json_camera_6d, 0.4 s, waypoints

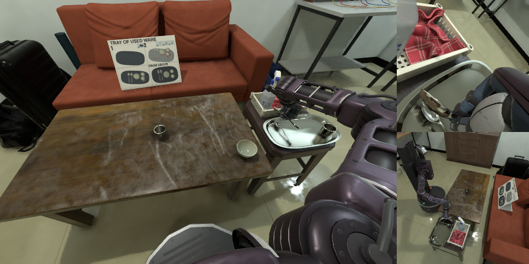R 384 -76 677, 0 66 75, 89 -34 30, 0, tips 12 36 104, 18 41 105, 3 38 106, -11 39 102, -23 40 92. Base. Head -24 49. Camera 568, 0 -66 -75
{"arm": {"position": [0.384, -0.076, 0.677], "rotation": [-0.453, -0.674, 0.584, 0.892, -0.339, 0.299], "gripper": 0.000, "thumb": [0.012, 0.036, 0.104], "index": [0.018, 0.041, 0.105], "middle": [0.003, 0.038, 0.106], "ring": [-0.011, 0.039, 0.102], "little": [-0.023, 0.040, 0.092]}, "base": [0.000, 0.000, 0.000], "head": [-0.420, 0.851]}

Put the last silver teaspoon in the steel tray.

{"arm": {"position": [0.461, -0.056, 0.711], "rotation": [-0.144, -0.747, 0.649, 0.990, -0.112, 0.092], "gripper": 0.000, "thumb": [0.014, 0.044, 0.101], "index": [0.017, 0.035, 0.103], "middle": [0.003, 0.036, 0.104], "ring": [-0.011, 0.038, 0.102], "little": [-0.023, 0.040, 0.092]}, "base": [0.000, 0.000, 0.000], "head": [-0.420, 0.851]}
